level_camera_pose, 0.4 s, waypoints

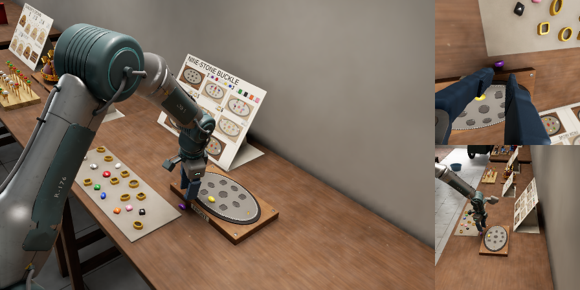R -40 712 881, -8 98 20, -36 -22 91, 28. Base. Camera 785, 4 54 84, 100 -7 0
R490678470492598520464478591028 B500500500

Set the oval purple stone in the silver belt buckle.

R487684467483597517432476570028
